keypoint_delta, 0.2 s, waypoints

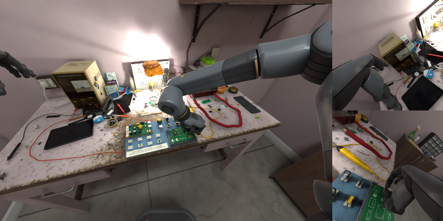R 116 419 309, 0 100 -1, 100 0 7, 2, tips 17 33 107, 25 57 109, 6 45 64, -13 42 57. L -500 181 335, 0 100 -1, 21 -1 -98, 96, tips 17 13 122, 29 -106 123, 6 -107 125, -18 -107 121. Base. Head 0 43. Camera 465, 0 68 73, 100 0 0

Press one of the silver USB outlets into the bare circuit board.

R501501500502500500493500499t501505498i500494497m500500501r500499501 L500500500 B500500500
